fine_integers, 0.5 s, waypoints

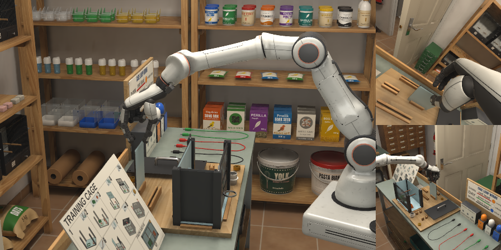R 756 245 228, 4 3 -100, 93 37 5, 25, tips 22 43 177, 34 90 178, 9 90 178, -14 58 94, -30 56 84. Base. Camera -323 1701 889, 49 -81 -32, -86 -52 -1
75648,24477,22781,17490,25911,778,2539,2162,4301,17663,3377,8956,17803,904,8983,17807,-1379,5753,9352,-3013,5571,8420,0,0,0

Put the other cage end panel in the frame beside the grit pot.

75818,24467,22599,17535,25682,824,2542,2177,4291,17662,3400,8941,17779,903,8990,17806,-1383,5758,9326,-2986,5592,8379,-1,1,0
